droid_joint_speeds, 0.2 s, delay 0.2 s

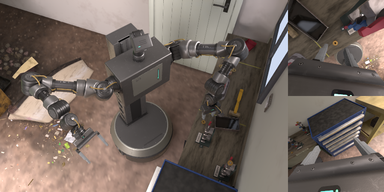R joints 62 129 -51 144 -28 6 -62, 352 -467 334, 83 20 -52, 20 -98 -6, 110. L joints 120 30 -126 123 -59 8 -18, 461 225 128, 5 -1 -100, -28 -96 0, 52. Torso joints 598. Base. Camera 891 -504 1560, -46 29 -84, 57 82 -4

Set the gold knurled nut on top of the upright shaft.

[0.00, 0.00, 0.00, 0.00, 0.00, 0.00, 0.00, 0.00, -0.30, -0.03, -0.05, -0.03, 0.03, -0.24, 0.51, 0.53, 0.000, 0.000, 0.000, 0.00]
